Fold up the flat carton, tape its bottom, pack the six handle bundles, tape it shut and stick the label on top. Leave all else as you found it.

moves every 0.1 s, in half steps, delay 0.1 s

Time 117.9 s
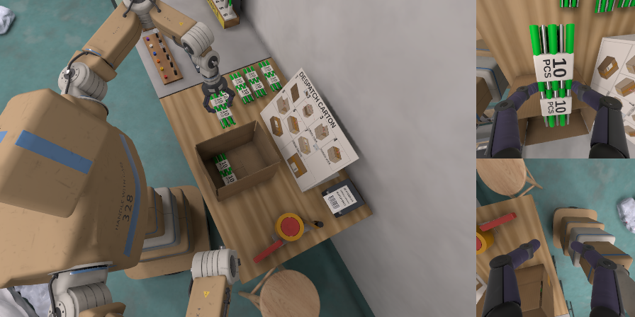C569 R490725247491600498402491482049t500467646i500532647e482634200 L492728387519597484592488537047t500532645i500468646e434652426

L561456386512496506500e593434380
L563472383513494505500e591454358
L564502389517494507500e584482342
L559528401519494507500e570502333
L541536433516496506500e544518370
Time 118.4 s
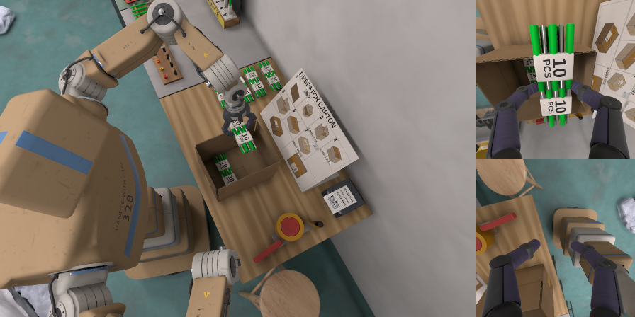C569 R490725246491600498402491482049t500467646i500532647e482634200 L510721358513599496591490540047t500532645i500468646e459638393

L523532465510498502500e527526414
L509522487
L499506498502500499500
L496498502
hold
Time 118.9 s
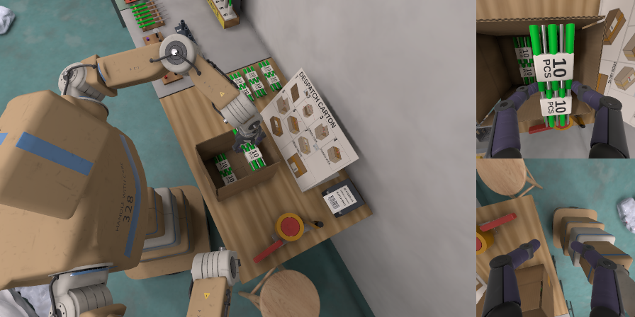C569 R490725246491600499402491482049t500467646i500532647e482634200 L516728348509599504590490542047t500532645i500468646e466642374

L496496502499500498500
hold
hold
hold
hold
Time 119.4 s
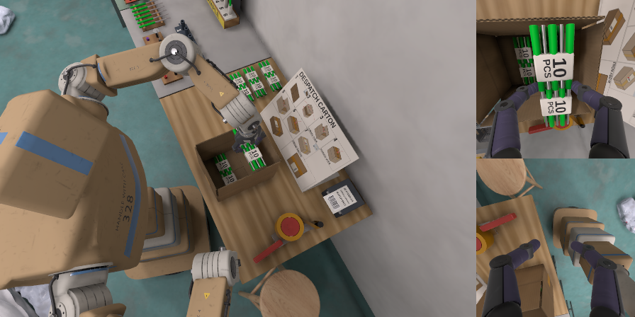C569 R490725246491600499402491482049t500467646i500532647e482634200 L516728348510599504590489542047t500532645i500468646e466642374

L496544502
L496592502
L497612504
L497612504
L496608502
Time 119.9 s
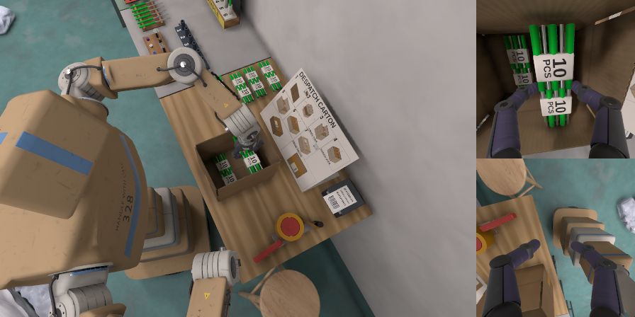C569 R490725246491600499402491482049t500467646i500532647e482634200 L517747348509599504590490542047t500532645i500468646e468652373

L495610503
L495598503
L496586502
L496564502
L496542502
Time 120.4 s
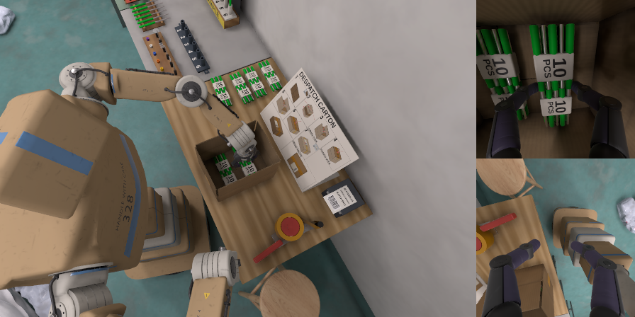C569 R490725246491600499402491482049t500467646i500532647e482634200 L516774348509599504590490542047t500532645i500468646e469672368

L496516502
L496502502
hold
L496496502500498500500
hold
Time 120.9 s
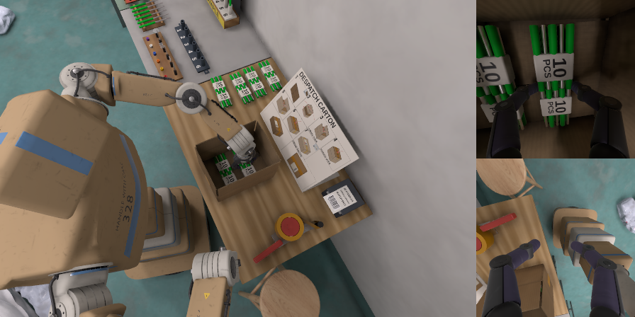C569 R490725246491600499402491482049t500467646i500532647e482634200 L516778348510599504590489542047t500532645i500468646e468677366

hold
L496496502t500473491i500541484
Lt500491498i500515497
Lt500501500i500499500
Lt500503500i500497500
Lt500505500i500496500
Lt500506500i500495500
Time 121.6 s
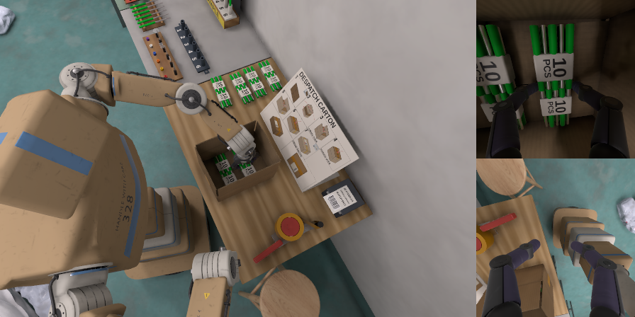C569 R490725246491600499402491482049t500467646i500532647e482634200 L516778348510599504590489542053t500535645i500465646e468677365

hold
hold
L496496502i500499500
L496484502t500500501
L496464502
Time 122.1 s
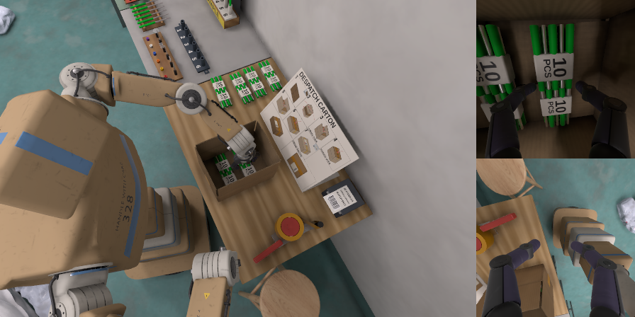C569 R490725246491600499402491482049t500467646i500532647e482634200 L516778348510599504590489542063t500540645i500461646e468677365

L495438503
L495416503
L496406502
L496404502
L495404503
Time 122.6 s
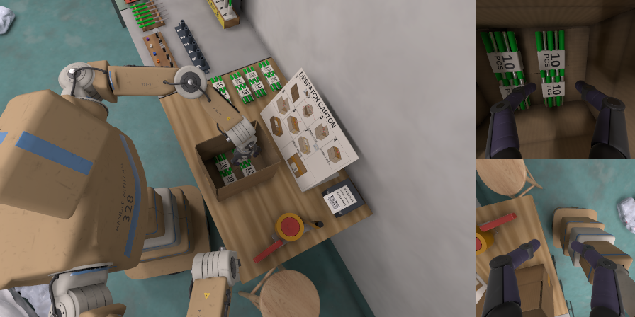C569 R490725246491600499402491482049t500467646i500532647e482634200 L516761348510599504590489542063t500540646i500461646e469665371

L495404503
L496404502
L495408509
L486416545498500505500
L475432586495500509500e476450560
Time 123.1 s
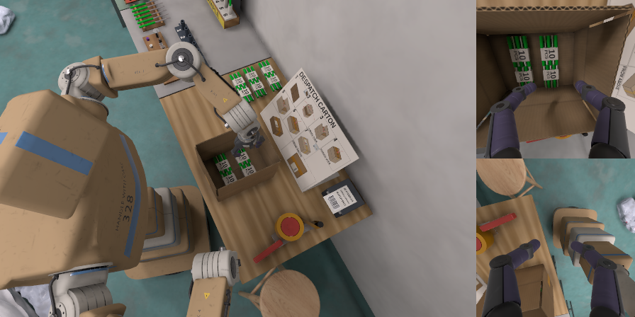C569 R490725246491600499402491482049t500467646i500532647e482634200 L516736349510599504590489542063t500540646i500461646e467648375

L468454613493498512500e468460577
L465476621493498512500
L464498619495500509500
L464514619496502506500
L466528618498502505500
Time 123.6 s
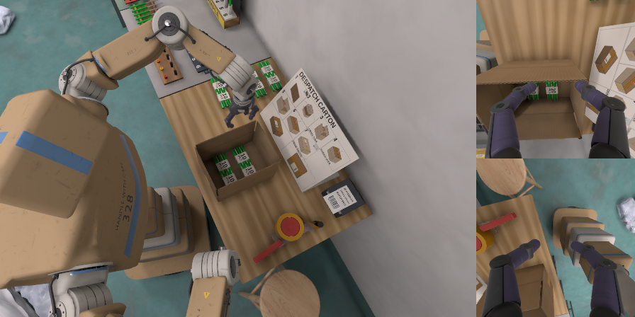C569 R490725246491600499402491482049t500467646i500532647e482634200 L509726376502600499590499543063t500540646i500461646e458640396

L465538612498502505500
L466546610
L467550607501502502500
L468552604501502502500
L468556604501504502500e484552532
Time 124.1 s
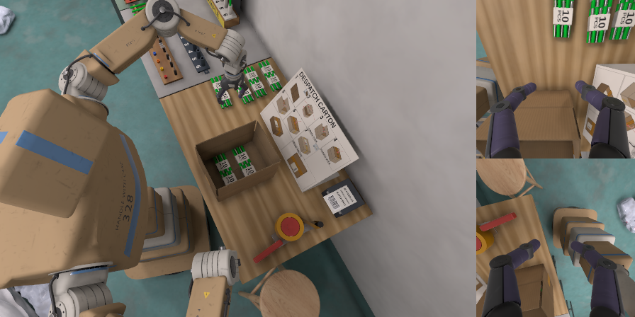C569 R490725246491600499402491482049t500467646i500532647e482634199 L500737406498600497591503541063t500540646i500461646e450647412

L469560602502504499500e486560527
L468564600504504498500e491562522
L470562594503506496500e493564512
L474560584505506496500
L479550563505506497500
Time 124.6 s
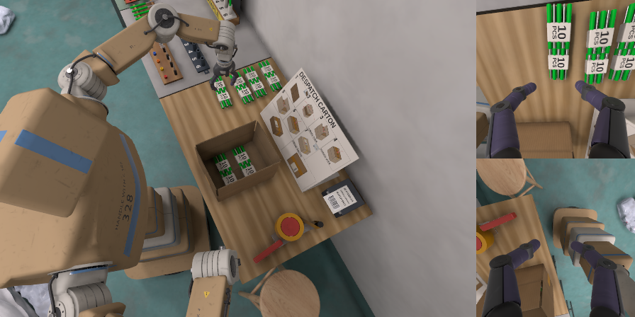C569 R490725247491600499402491482049t500467646i500532647e482634200 L492754433498600497593503538063t500540646i500461646e445661419

L488532535505506496500
L494516516
L496502502
hold
hold
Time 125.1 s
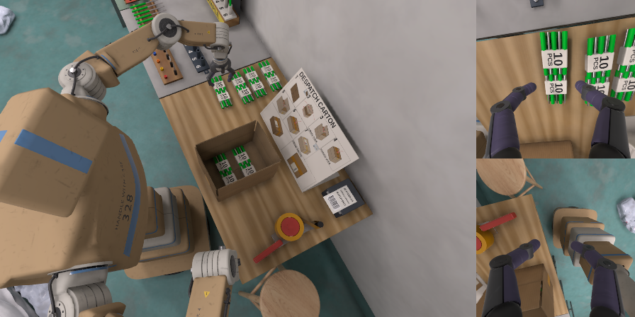C569 R490725247491600498402491482049t500467646i500532647e482634200 L489763443500600500594500534063t500540646i500461646e445668419

hold
hold
L497494495
L498494492
hold
hold
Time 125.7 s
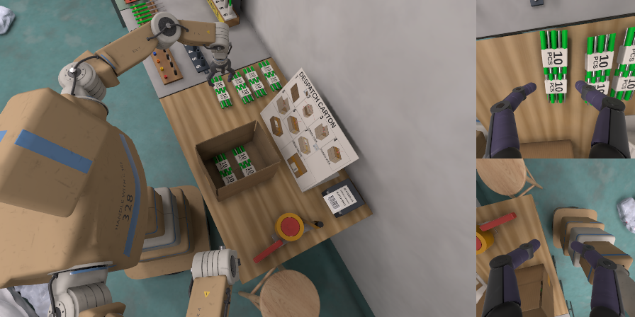C569 R490725247491600498402491482049t500467646i500532647e482634200 L489763443500600500594500534063t500540646i500461646e444668419

L496496497
hold
L496506497
L496530497
L496550497
L498554496
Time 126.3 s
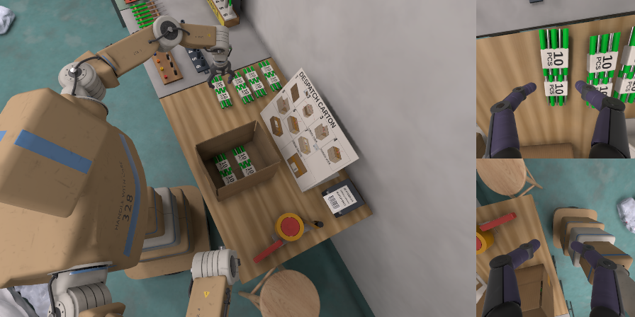C569 R490725246491600498402491482049t500467646i500532647e482634200 L489767443500600500594500535063t500540646i500461646e445670418

L499550498
L497542499
L496532497
L496516497
hold
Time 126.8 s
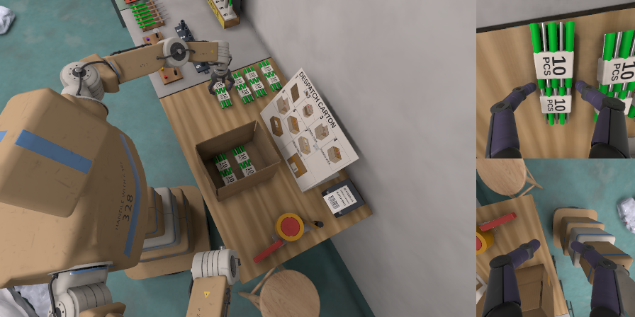C569 R490725246491600498402491482049t500467646i500532647e482634200 L489780443500600500594500535063t500540646i500461646e449682411

hold
hold
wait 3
L494494496
hold
hold
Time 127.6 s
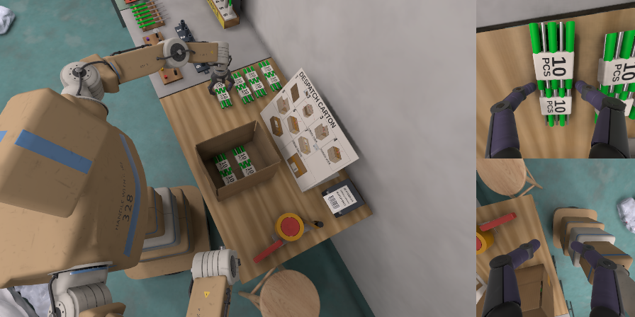C569 R490725246491600498402491482049t500467646i500532647e482634200 L489780443500600500594500535063t500540646i500461646e449683411

hold
Lt500490500i500509500
Lt500493499i500509499
Lt500498500i500502500
Lt500495499i500506499
Lt500480495i500526493
Lt500468489i500544482
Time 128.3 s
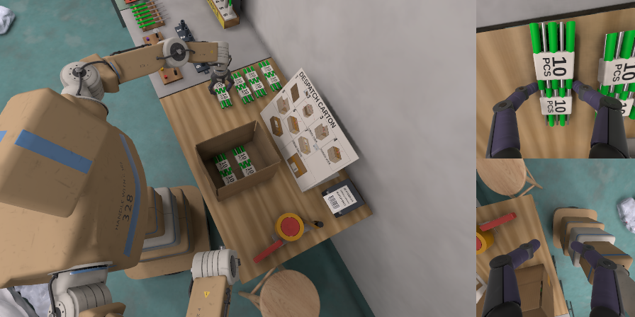C569 R490725246491600498402491482049t500467646i500532647e482634200 L489780443500600500594500535051t500534646i500466646e449682411

Lt500464485i500550476
hold
L496484497t500464485i500550475
L496454497
L494424487
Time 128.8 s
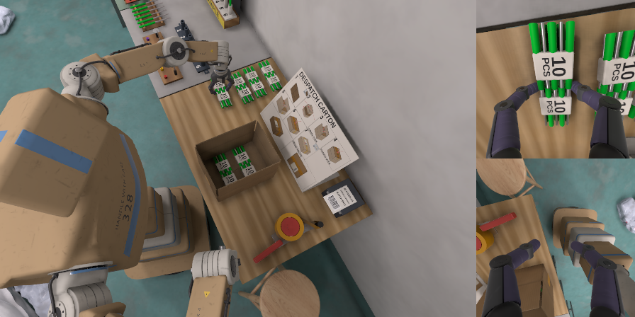C569 R490725247491600498402491482049t500467646i500532647e482634200 L489778443500600500594500534047t500531645i500467646e449682412

L488400461496498497500
L487394437491498495500
L488396419491498495500
L491404407494496496500
L492410401
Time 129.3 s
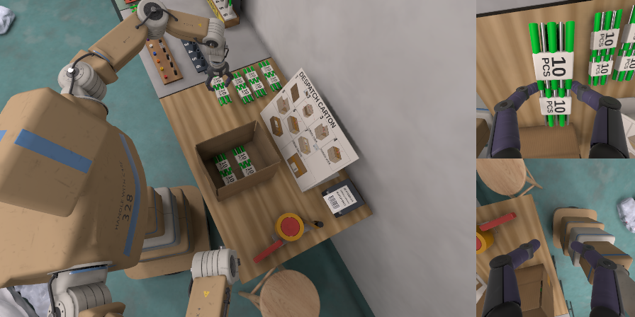C569 R490725247491600498402491482049t500467646i500532647e482634200 L488753429504600496593497536047t500531645i500467646e436663426

L496416395496498500500e502454495
L499422392e515446484
L500430389496498502500e528444471
L503432386e538442459
L506438384499496503500e545442450
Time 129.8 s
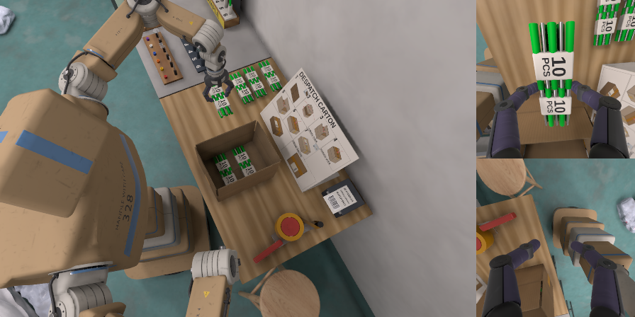C569 R490725246491600498402491482049t500467646i500532647e482634200 L488733402506600495593497538047t500531645i500467646e435650425

L510444382e549448441
L512450377499498503500e556460431
L514458373499498503500e558460417
L515470375501498502500e555462407
L515482375502498504500e556478400
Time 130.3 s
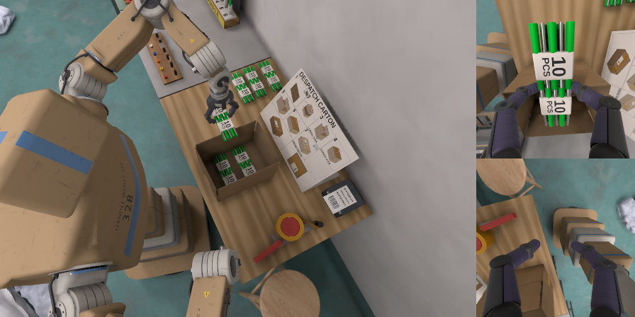C569 R490725246491600498402491482049t500467646i500532647e482634200 L492721370505600495592498540047t500531645i500467646e448636409

L514498378502496504500e556498395
L511518384504496505500
L505532404504498505500
L501534433504500503500
L496526464
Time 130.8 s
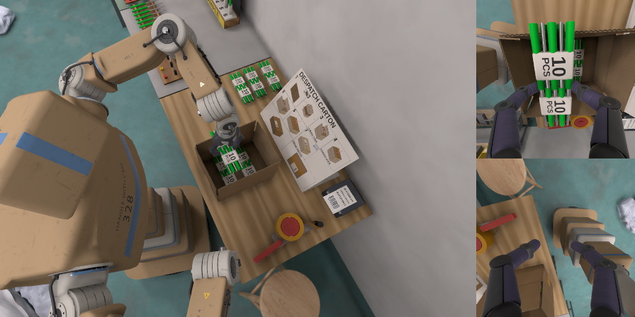C569 R490726246491600499402491482049t500467646i500532647e482634200 L496725341500600500591500542047t500531645i500467646e462636383

L494512487
hold
hold
L498496501
L498512501
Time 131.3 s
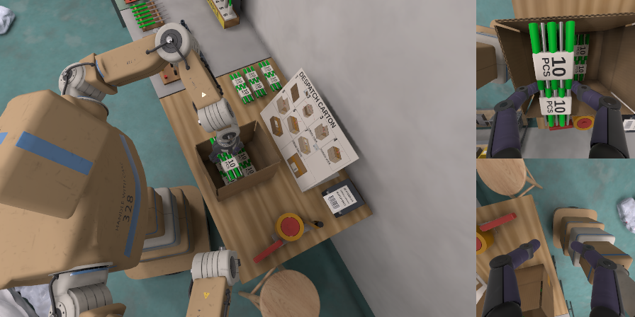C569 R490725246491600499402491482049t500467646i500532647e482634200 L496728338500600500591500542047t500531645i500467646e464638378

L498552501
L497588504
L497598504
L496600502
L496600502499498498500
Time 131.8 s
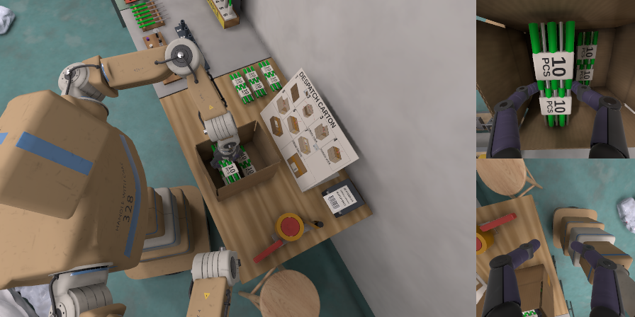C569 R490725246491600499402491482049t500467646i500532647e482634200 L496747338500600500591500542047t500531645i500467646e467649377

L496594502e509562482
L498584501
L498568501
L496552502
L498528501
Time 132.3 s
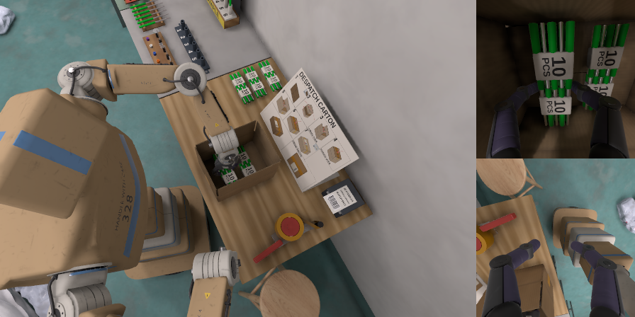C569 R490726246491600499402491482049t500467646i500532647e483634200 L496770338500600500590500543047t500531645i500467646e469665373

L496510502
L496500502
hold
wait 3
L497498504
L498498505
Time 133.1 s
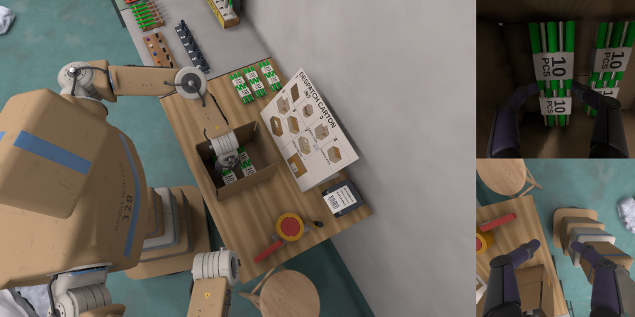C569 R490725246491600499402491482049t500467646i500532647e483634200 L496772338500600500590500543047t500531645i500467646e469668372

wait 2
Lt500467487i500549477
L499500503t500483496i500526493
Lt500501500i500500501
Lt500502500i500498500
Lt500504500i500497500
Lt500507500i500495500
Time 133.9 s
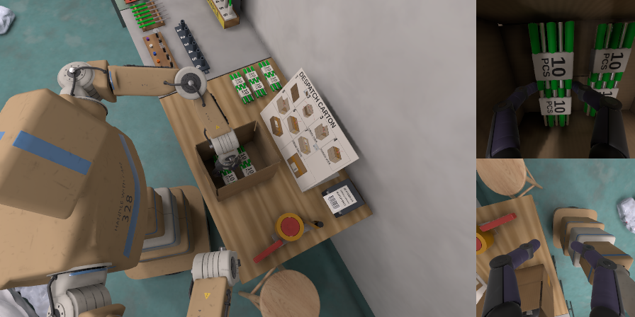C569 R490725246491600499402491482049t500467646i500532647e483634200 L496773339500600500590500543052t500533645i500464646e469669372

Li500495500
hold
L496496500i500499500
L496488502
L496474502i500501500
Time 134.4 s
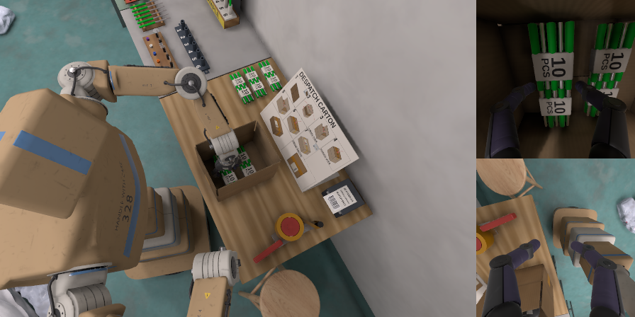C569 R490725246491600499402491482049t500467646i500532647e483634200 L496773338500600500590500543064t500540646i500460646e469669372

L496446502
L498412501
L498394501
L496388502501500502500
L496388502
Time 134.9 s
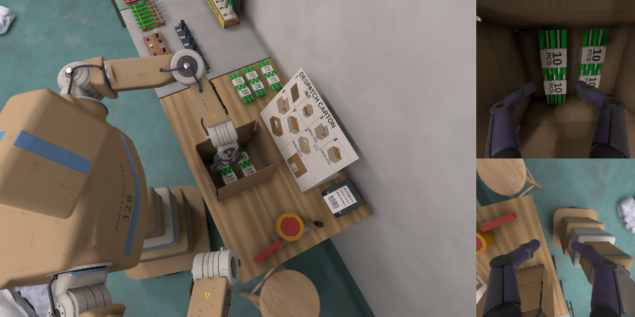C569 R490725246491600499402491482049t500467646i500532647e483634200 L496753338501600500590499543063t500540646i500460646e468657376

L498388501e484424503
L485404529501496502500
L462424574503492501500
L447446606503488501500
L443462616502486504500
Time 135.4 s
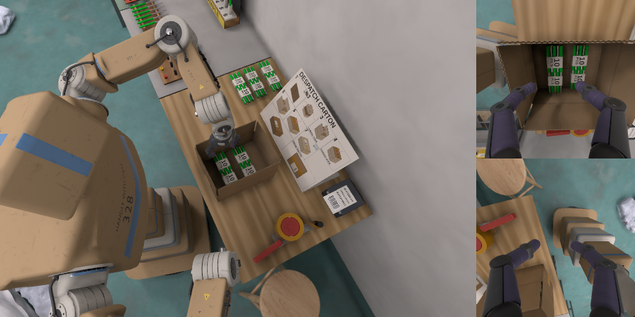C569 R490725246491600499402491482049t500467646i500532647e482634200 L491729348501600501589499546063t500540646i500460646e462639385

L443472616502484504500e438470592
L441482617504484503500e431472587
L439492618503484501500e425492589
L440502620501486502500e421510589
L440512620501486502500e417522582
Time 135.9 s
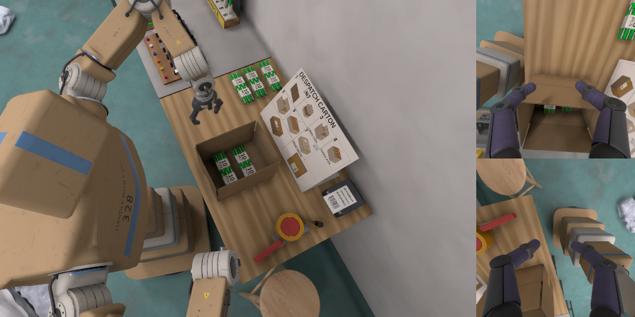C569 R490725246491600499402491482049t500467646i500532647e482634200 L476724379500600502581499558063t500540646i500460646e444633412

L441518617503486501500
L441524617503486501500
L443528616503486501500
L443532616503486501500
L445534616502486499500
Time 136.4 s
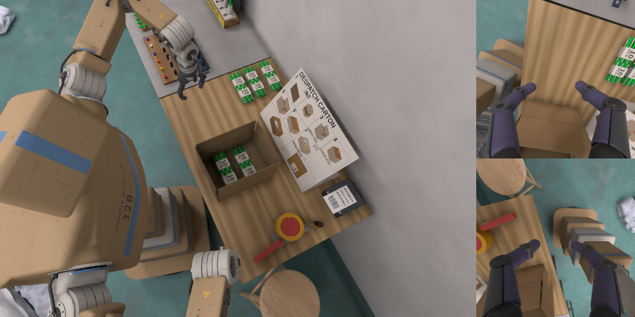C569 R490725246491600499402491482049t500467646i500532647e482634200 L461731410499600502573499568063t500540646i500460646e420642431

L444538614502486499500
L444542614502486499500
L446542608502484499500
L447544606500482500500
L457538585502484499500
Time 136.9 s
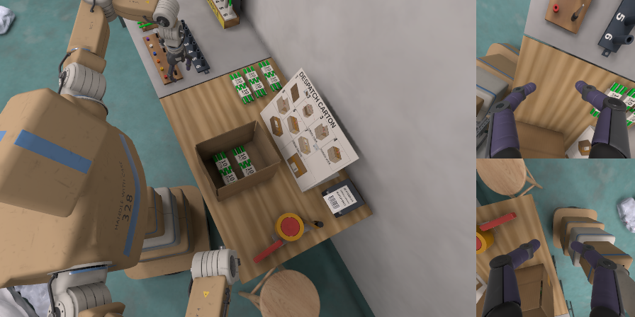C569 R490725247491600499402491482049t500467646i500532647e482634200 L446742439500600500563500577063t500540646i500460646e397658438

L471528559502486499500
L485516534502488499500
hold
hold
hold
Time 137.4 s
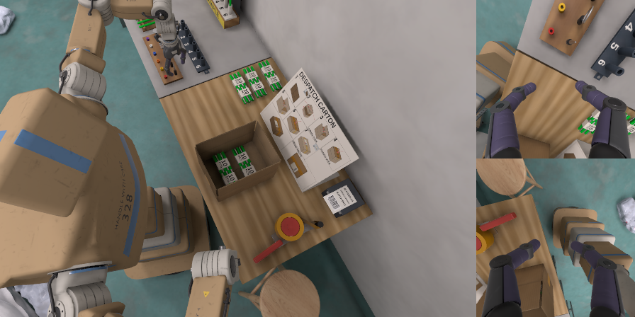C569 R490725246491600498402491482049t500467646i500532647e482634199 L441748451500600499556500583063t500540646i500460646e392662438

L497496499
hold
B500501498
B499504491
B499511479
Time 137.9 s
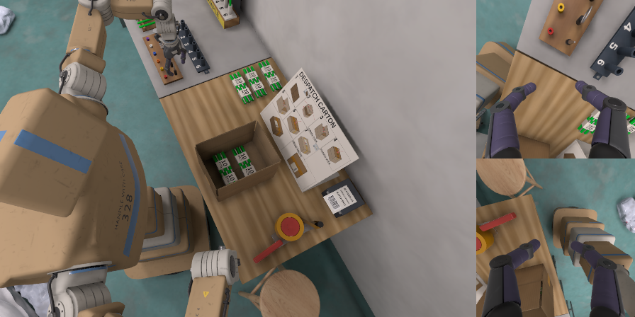C569 R489725246491600498402491483049t500467646i500532647e482634200 L442748451500600500556500583063t500540646i500460646e392663438

B499518464
B498525451
B498531441
B498536432
B498538427
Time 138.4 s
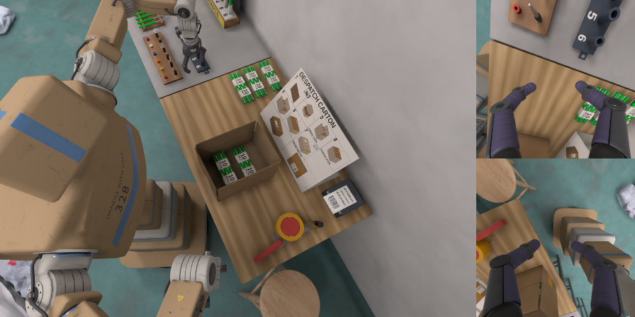C569 R478725245491600500400491499049t500467646i500532647e465634200 L464748454500600500569500573063t500540646i500460646e410663448

B498538424
B498538426
B498536430
B498533436
B498527447
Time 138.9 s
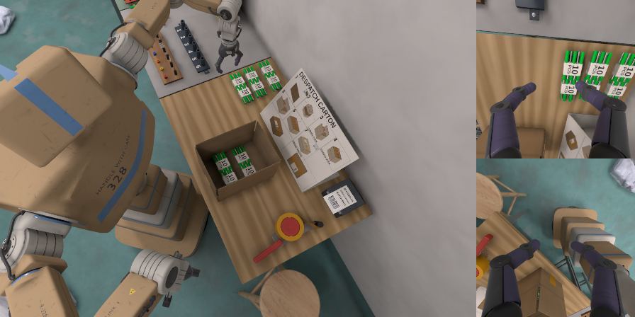C569 R459725246491600502404491525049t500467646i500532647e434634206 L501748452500600500586500552063t500540646i500460646e448662460

B498522458
B499514472
B500507486
hold
hold
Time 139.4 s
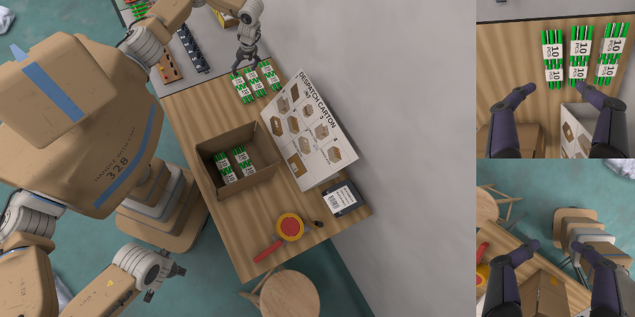C569 R451725248492600503407491536049t500467646i500532647e420634212 L516748448500600500591500542063t500540646i500460646e468662462

hold
hold
hold
hold
hold
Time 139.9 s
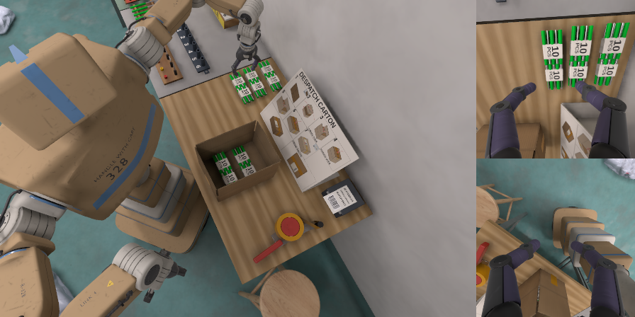C569 R451725248492600503407491536049t500467646i500532647e420634212 L516748448500600500591500542063t500540646i500460646e468663463

L493532499
L489568501
L487586504500498500500
Re504500503 L488582503e521516488
L487576502e520520486
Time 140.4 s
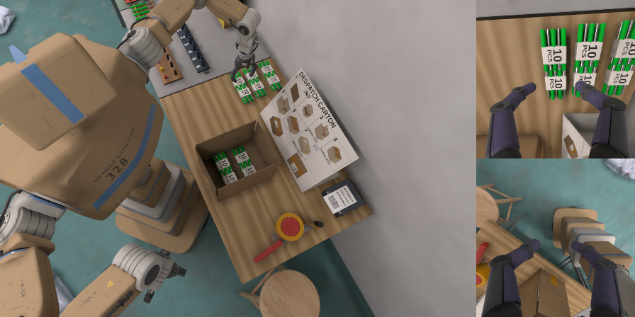C569 R451725248492600503407491536049t500467646i500532647e420634212 L515762448500600500591500543063t500540646i500460646e470663461

L489566501e517522485
L493548499e516518488
L493534499e511516490
L491526495e510516493
L488522494e506512495
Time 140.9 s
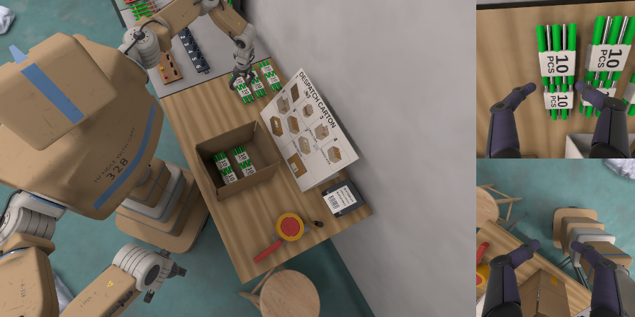C569 R451725248492600503407491536049t500467646i500532647e420634212 L513777449500600500590500543063t500540646i500460646e474668458

L491512495
hold
Lt500498501
Lt500498501
Lt500498501
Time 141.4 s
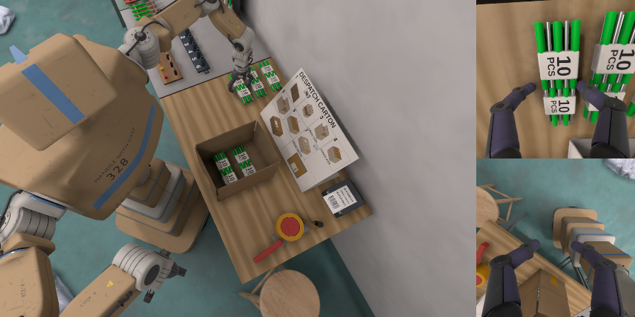C569 R451725248492600503407491536049t500467646i500532647e420634212 L512780448500600500590500543064t500541646i500460646e475670458

Lt500498500
hold
L498496496
Lt500501499
Lt500501500
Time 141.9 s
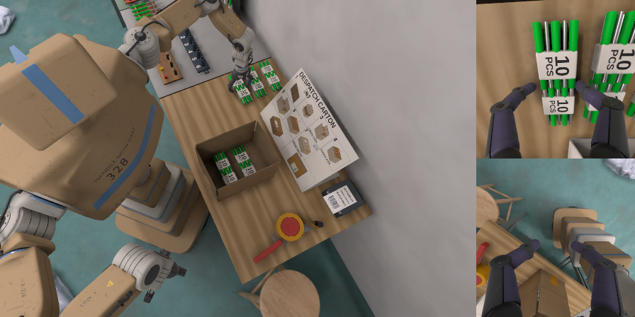C569 R451725248492600503407491536049t500467646i500532647e420634212 L512780448500600500590500543062t500539646i500460646e475670458

Lt500501500
hold
Lt500488500i500512500
hold
Lt500498500i500504500
Lt500490497i500518495
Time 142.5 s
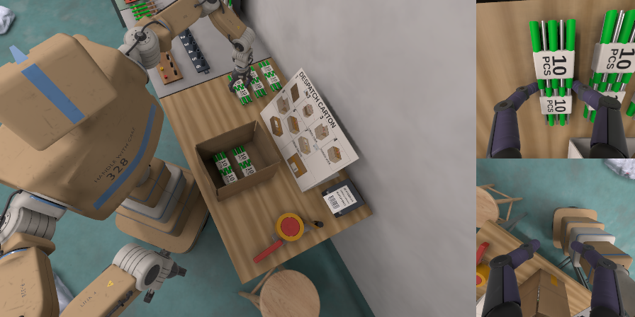C569 R451725248492600503407491536049t500467646i500532647e420634212 L512780448500600500590500543051t500534647i500466647e475670458

Lt500476492i500537486
Lt500467487i500547478
Li500545479
Lt500463485i500549475
L497478499
L497448499i500550475
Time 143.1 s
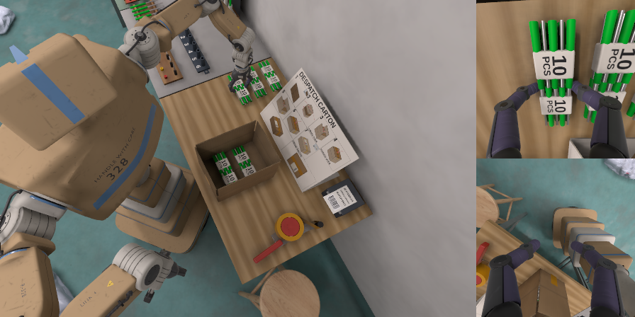C569 R451725248492600503407491536049t500467646i500532647e420634212 L512780448500600500590500543047t500532645i500468646e475670458

L499418485495500503500
L501394457479502508500
L504388429474502510500
L503392410478502509500
L503398396484502508500
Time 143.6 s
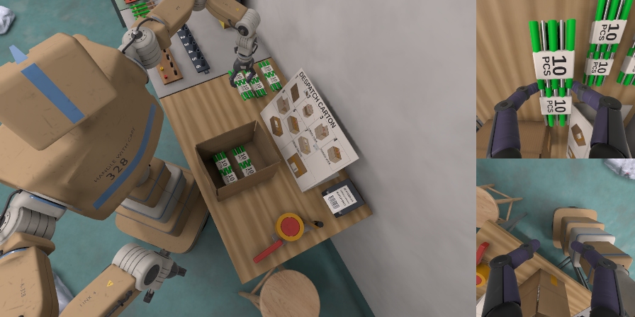C569 R451725248492600503407491536049t500467646i500532647e420634212 L513757437496599487591509541047t500532645i500468646e469665462

L503406392487500506500
L504410385491500504500
L503414381493502503500e551468462
L502422379e556452451
L503428377498500501500e559438438
